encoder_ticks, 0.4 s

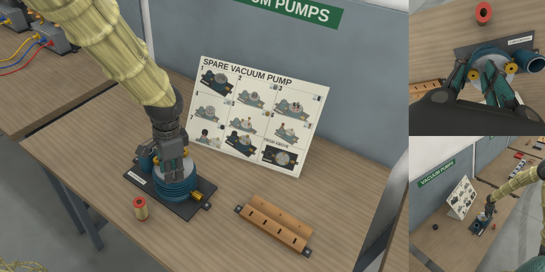R joints 152 15 -8 122 -22 -29 34, 597 -370 1018, 0 -2 -100, 49 87 -2, 29. Torso joints 678. Base. Camera 237 -739 1653, 58 42 -70, 60 -80 2
3783,2223,1952,3441,1796,1713,2438,29,678,0,0,2048

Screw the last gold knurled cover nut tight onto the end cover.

3766,2253,1958,3386,1789,1676,2425,29,677,0,0,2049
